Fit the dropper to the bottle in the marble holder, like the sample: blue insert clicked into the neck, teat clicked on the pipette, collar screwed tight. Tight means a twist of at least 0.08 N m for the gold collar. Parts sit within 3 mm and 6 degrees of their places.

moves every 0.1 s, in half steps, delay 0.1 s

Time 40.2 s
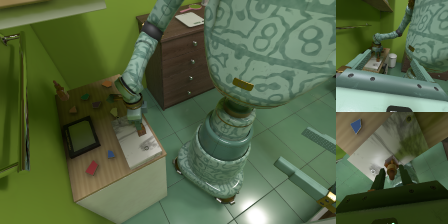C551 R469644353500600500472500596038e482579423 L561573291439507579579513560110e659560280

R500500500500390500500
R499500502500390500500
R499498502499390497500e478484500
R500498500499390497500
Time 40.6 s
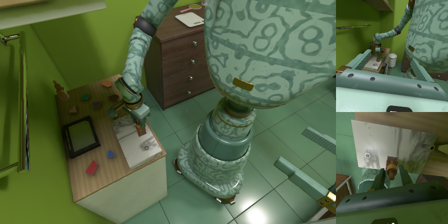C551 R469644353499600500412499547038e476575423 L561573291439507579579513560110e659560280

R500498500500390500500
R500498500500388500500
R500498500498390499500
R500500500498390499500
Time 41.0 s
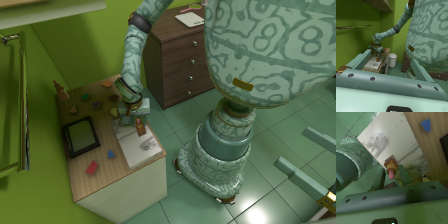C551 R469644353500600501402500480038e473572423 L561573291439507579579513560110e659560280

R500500500498390499500
R500498500500390500500
R502498501500396500500
R500498500500432500500
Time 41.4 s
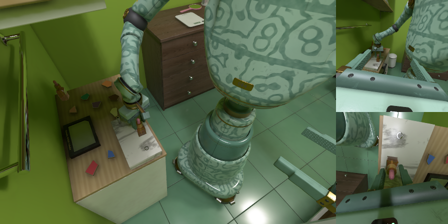C551 R469644353500600500453500412038e468568422 L561573291439507579579513560110e659560280

hold
hold
hold
R502500501498500499480
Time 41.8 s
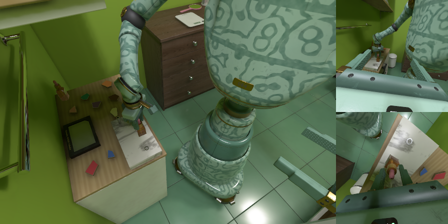C551 R469644353500600500471500404038e468567422 L561573291439507579579513560110e659560280

hold
R499500502500500500500
hold
R500500500500522500500e508508503
